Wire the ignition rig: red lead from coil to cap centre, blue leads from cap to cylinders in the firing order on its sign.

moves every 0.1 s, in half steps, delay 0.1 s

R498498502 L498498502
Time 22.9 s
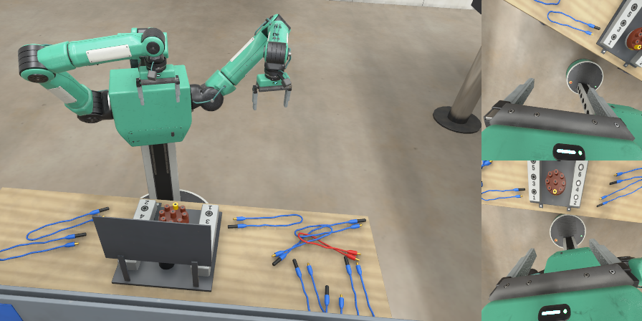C541 R436682534500600500403500478110e346644525 L536698552500600500402500479110e543658644

B496504499
B488513496
B477524492
L503498512 B467533490
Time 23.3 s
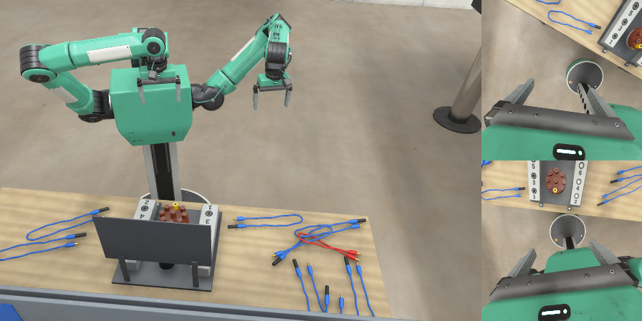C541 R438682538500600501402500479110e349644531 L538698555501600500402501480110e547659648

B462538489
B464537489
B470531490
B480521494
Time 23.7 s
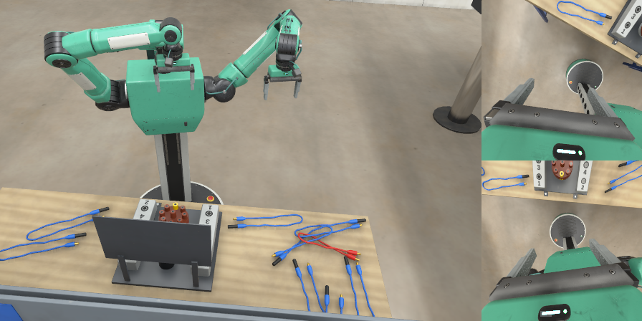C541 R449682558499600499402499482110e358644551 L549698572500600499402500483110e560658661

hold
hold
R490500497
hold
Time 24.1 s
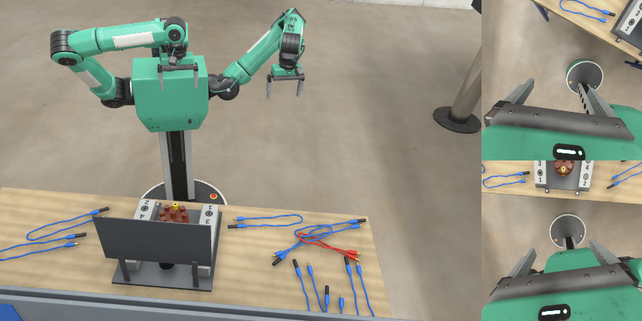C541 R449682558500600500402500482110e359645553 L549698572500600500401500483110e561658663

hold
hold
hold
hold
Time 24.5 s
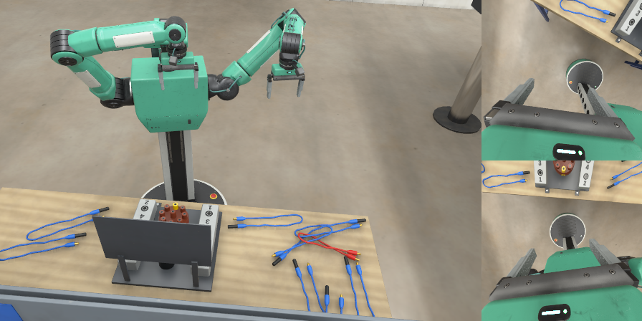C541 R450682559499600500402499482110e359644553 L550698573500600499401500483110e562659663

R494500499
R496492502 L496492502
R500478504e504482500 L500478504e500482498
R499462506e502464500 L500460504e500464498
